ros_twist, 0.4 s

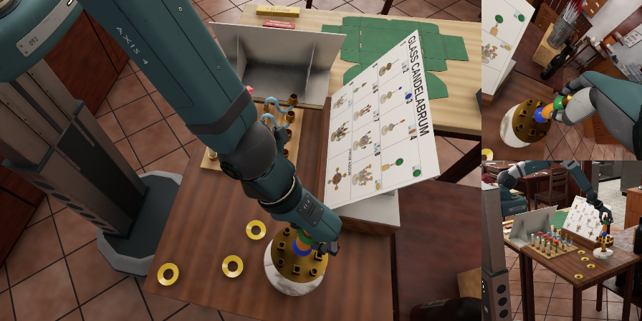R 690 -213 291, 0 0 -100, 94 -35 0, 20, tips 16 29 124, 22 64 125, 3 65 126. Base. Camera 626 -380 799, -15 50 -86, 98 21 -5

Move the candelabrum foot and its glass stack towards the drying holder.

twist: {linear: {x: -0.090, y: 0.036, z: -0.001}, angular: {x: 0.00, y: 0.00, z: 0.01}}
gripper: {position: 0.006}
thumb: {thumb_x: 0.000, thumb_y: 0.000, thumb_z: 0.000}
index: {index_x: 0.000, index_y: 0.000, index_z: 0.000}
middle: {middle_x: 0.000, middle_y: 0.000, middle_z: 0.000}
cmd_vel: {linear: {x: 0.000, y: 0.000}, angular: {z: 0.000}}
